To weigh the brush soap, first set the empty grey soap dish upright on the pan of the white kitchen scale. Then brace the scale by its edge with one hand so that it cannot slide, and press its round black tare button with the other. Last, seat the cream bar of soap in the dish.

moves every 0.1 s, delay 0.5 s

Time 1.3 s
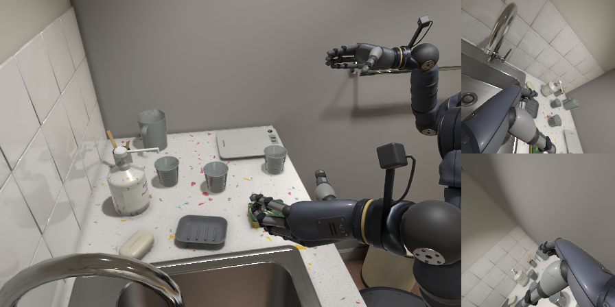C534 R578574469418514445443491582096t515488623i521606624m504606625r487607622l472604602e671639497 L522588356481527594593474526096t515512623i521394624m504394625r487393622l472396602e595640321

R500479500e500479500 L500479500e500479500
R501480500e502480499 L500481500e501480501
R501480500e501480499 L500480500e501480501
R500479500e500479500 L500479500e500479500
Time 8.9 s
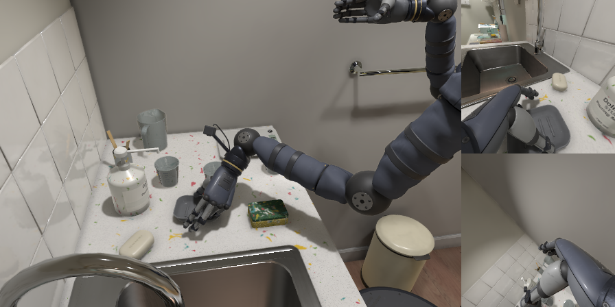C534 R578544470418514445443491582096t515488623i521606624m504606625r487607622l472604602e672607497 L474649407437578506508499600096t513510623i523394624m506394625r490460566l479461560e570616382

L499521506
L500521503
L500517501
L500512500
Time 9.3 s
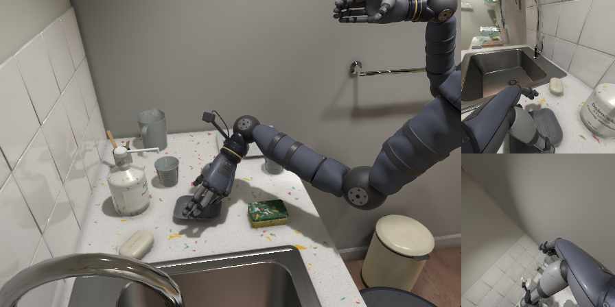C534 R578544469418514445443491582096t515488623i521606624m504606625r487607622l472604602e672607497 L473642410437578505507500600096t514511623i523394624m506394625r490460566l479461560e569615385

L500506500
hold
hold
hold
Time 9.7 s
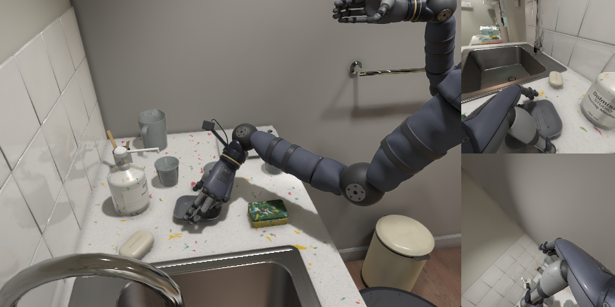C534 R578544469418514445443491582096t515488623i521606624m504606625r487607622l472604602e672607497 L473650412437578505507500600096t515512623i523394624m506394625r490460566l478461560e569615387

hold
hold
hold
hold
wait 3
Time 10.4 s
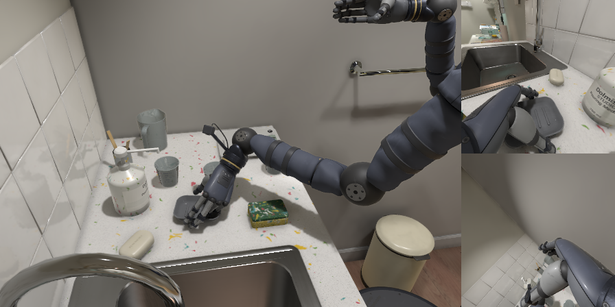C534 R578544469418514445443491582096t515488623i521606624m504606625r487607622l472604602e672607497 L473652412437578505507500600096t515512623i523394624m506394625r490460566l479461560e569615387

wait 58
Lt500491501i500507501m500504500
Li500508501m500505500
Lt500492501i501507501m500505500
Lt500494500i501500500m500505500
Lt500499500i500499500m500505500
Lm500505500
Lm500505500
Lt500497500i500501500m501500500
Lt500488501i500505501m500503500l500500499
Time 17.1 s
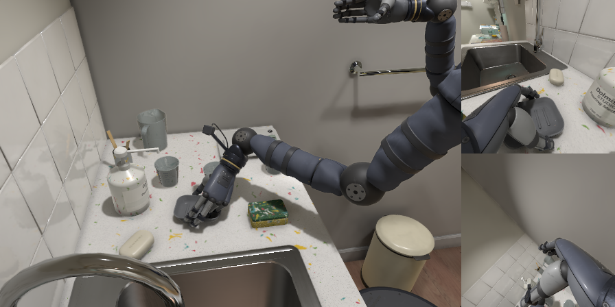C534 R578544469418514445443491582096t515488623i521606624m504606625r487607622l472604602e672607497 L473653412437578505507500600088t515503624i524401625m506400625r490460566l479461560e569615387

L500500500t501480501i500509502m500507500r500500497l501500497
L500499500t501475501i499513502m500512500
L500493500t501477501r500500497l501499497
L500485500t501477500i499514502m500513500r500500497l501500497
L501474500t502477500r500500497l501500498e497499496
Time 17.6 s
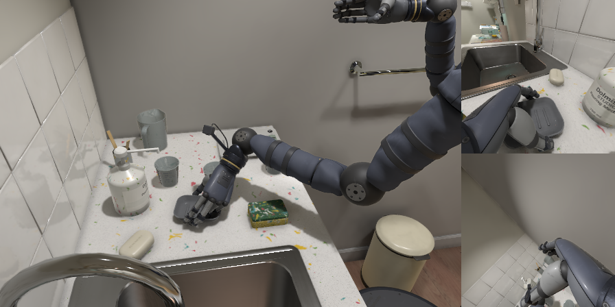C534 R578544469418514445443491582096t515488623i521606624m504606625r487607622l472604602e672607497 L473653412437578505507500600086t515504624i524400625m506404625r490460566l479461560e569615387

L501464501500501500500m500513499r500500497l500500498
L503458507500504500500
L506456514500507500500r500499497l500500498
L511462524500510500500
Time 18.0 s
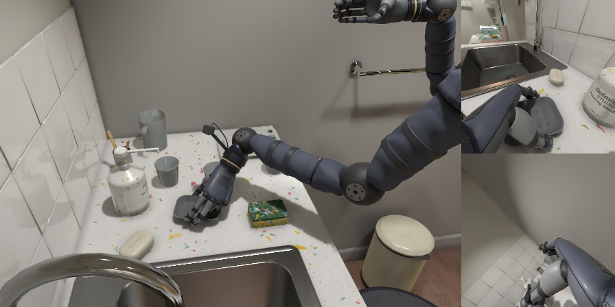C534 R578544469418514445443491582096t515488623i521606624m504606625r487607622l472604602e672607497 L473652413437578505507500600082t514500625i524401625m506404625r490460563l479461557e569615387

L514472533500511500500l500499498
L517484542500512500500e504499511
L519492547500513500500r499499499e505499513
L521497550500514500500e508500515
